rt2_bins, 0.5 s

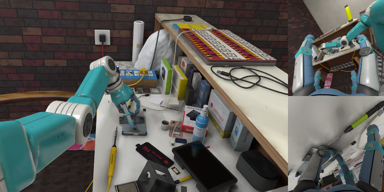R 592 -542 21, -4 -53 -85, -11 -84 53, 4, tips 0 -9 122, 90 0 113, 0 9 122, -91 0 113. L 339 61 326, 8 -99 -7, -95 -10 31, 126, tips 0 73 123, 73 0 123, 0 -73 123, -73 0 123. Camera -131 -443 528, 85 -16 -51, -14 -99 7

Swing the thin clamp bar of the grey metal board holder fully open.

0 127 125 128 184 125 121 228 128 128 128 130 128 126 128 128 128 127 128 128 128 128 128 128 128 128 0 128 128 128 128 128 128 128 128 128 128 128 128
